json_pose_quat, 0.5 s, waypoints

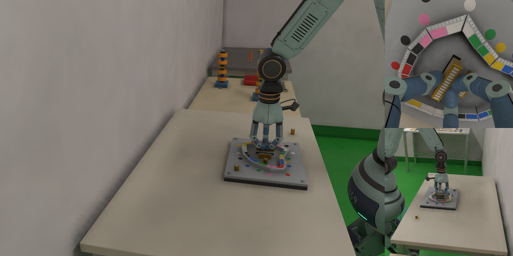R 304 -115 50, -4 -6 -100, 26 96 -7, 7, tips 0 -16 146, 6 7 143, -7 7 142. Base. Camera 574 731 484, -5 -91 -40, -100 5 0
{"arm": {"position": [0.304, -0.115, 0.050], "rotation": [0.017, -0.131, -0.991, 0.033], "gripper": 0.007, "thumb": [0.000, -0.016, 0.146], "index": [0.006, 0.007, 0.143], "middle": [-0.007, 0.007, 0.142]}, "base": [0.000, 0.000, 0.000]}

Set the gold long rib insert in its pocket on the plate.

{"arm": {"position": [0.304, -0.115, 0.040], "gripper": 0.000, "thumb": [0.000, -0.004, 0.140], "index": [-0.002, -0.001, 0.137], "middle": [0.000, 0.000, 0.137]}}
